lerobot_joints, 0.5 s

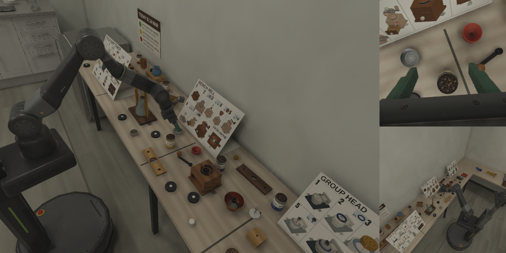R joints 19 53 72 -5 31 11, 673 -287 157, 36 -17 -92, -43 -90 0, 84. Torso joints 530. Base. Camera 3 -1037 982, 55 54 -64, 73 -68 7
{"j1.pos": 18.7, "j2.pos": 53.2, "j3.pos": 72.3, "j4.pos": -5.3, "j5.pos": 30.8, "j6.pos": 10.9, "grip.pos": 77, "t1.pos": 529.7, "forward.pos": 0.0, "left.pos": 0.0, "turn_left.pos": 0.0}

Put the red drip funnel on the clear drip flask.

{"j1.pos": 25.4, "j2.pos": 64.2, "j3.pos": 57.5, "j4.pos": -4.3, "j5.pos": 32.6, "j6.pos": 8.7, "grip.pos": 77, "t1.pos": 529.8, "forward.pos": 0.0, "left.pos": -0.2, "turn_left.pos": 0.0}
